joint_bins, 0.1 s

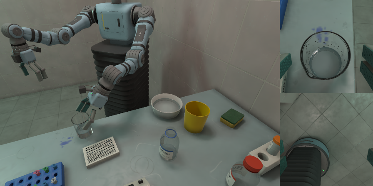R joints 70 0 45 0 -115 0, 553 -212 166, 0 0 -100, 0 -100 0, 120. L joints 50 7 52 34 -73 135, 637 165 86, 51 -44 -74, -64 -76 1, 105. Torso joints 307. Camera 950 590 533, -74 -36 -57, -42 91 -3

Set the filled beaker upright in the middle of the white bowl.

128 128 128 128 128 128 255 132 127 115 129 136 123 223 128
